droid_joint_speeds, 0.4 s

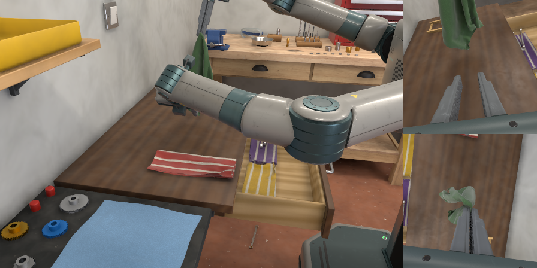R joints 106 19 -73 66 -86 100 -40, 741 -88 1138, 20 19 -96, 98 -2 20, 3. L joints 86 44 -83 77 132 -62 -69, 725 154 947, 7 -80 -59, -100 -3 -8, 30. Torso joints 598. Base. Camera 492 1058 1333, 19 -88 -45, -98 -21 1

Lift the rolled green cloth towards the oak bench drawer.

[0.02, -0.01, 0.01, -0.03, 0.00, 0.00, -0.02, 1.00, -0.02, 0.00, 0.02, 0.00, 0.02, 0.01, -0.02, 0.76, 0.000, 0.000, 0.000, 0.000]
